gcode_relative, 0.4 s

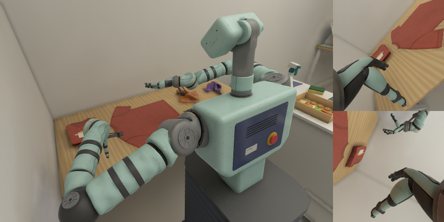R 566 72 1066, 93 32 -20, -28 94 18, 81, tips 13 -10 103, 18 89 104, 3 90 105. L 369 422 922, 0 0 -100, -100 0 0, 81, tips 13 10 103, 18 -89 104, 3 -90 105. Base. Camera -327 466 1523, 74 -39 -55, -48 -87 -4

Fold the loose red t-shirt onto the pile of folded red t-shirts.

T1 G91 G1 X19.4 Y-42.3 Z-23.3 A20.7 B41.9 C-24.4 S80.6
